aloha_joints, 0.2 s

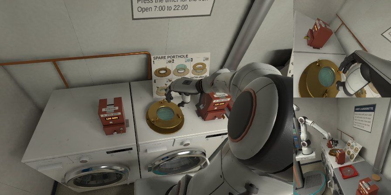R joints 28 -2 128 43 58 -129, 521 -63 1017, 18 2 -98, 69 70 15, 39, tips 19 37 176, 34 97 178, 8 98 178, -14 58 94, -30 56 85. Torso joints 519. Base. Head -6 46. Camera 21 148 1587, 69 -7 -72, -10 -99 0
[0.487, -0.042, 2.236, 0.756, 1.018, -2.251, 0.29, 0.019, 0.037, 0.176, 0.034, 0.097, 0.178, 0.008, 0.098, 0.178, -0.014, 0.058, 0.094, -0.030, 0.056, 0.085, 0.519, 0.000, 0.000, 0.000, -0.101, 0.800]

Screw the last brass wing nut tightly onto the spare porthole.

[0.511, -0.121, 2.253, 0.811, 1.041, -2.324, 0.29, 0.021, 0.036, 0.176, 0.034, 0.097, 0.178, 0.008, 0.098, 0.178, -0.014, 0.058, 0.094, -0.030, 0.056, 0.084, 0.519, 0.000, 0.000, 0.000, -0.100, 0.800]
